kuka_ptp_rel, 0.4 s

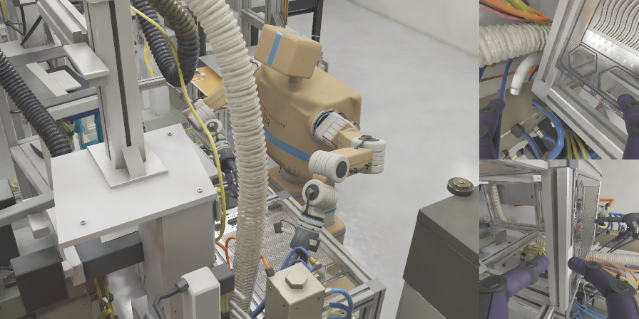R joints 74 -7 -59 84 -49 -18 70, 394 232 410, 12 91 -39, 5 39 92, 20, tips 0 -19 146, 0 18 146. L joints 144 61 -130 57 -70 3 110, 505 681 455, 53 30 -80, -70 -38 -60, 126, tips 0 74 146, 0 -71 148. Torso joints 321. Camera 1061 1418 1434, -41 -72 -56, -87 49 1

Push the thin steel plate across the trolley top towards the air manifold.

R: PTP_REL {A1 5.35, A2 -0.07, A3 4.31, A4 1.76, A5 -6.02, A6 0.38, A7 6.49}
R: GRIP(20.0)
L: PTP_REL {A1 1.99, A2 -0.52, A3 0.46, A4 -0.46, A5 -2.01, A6 -0.15, A7 -0.42}
L: SET_index({index_x 0.0, index_y -1.1, index_z -0.6})
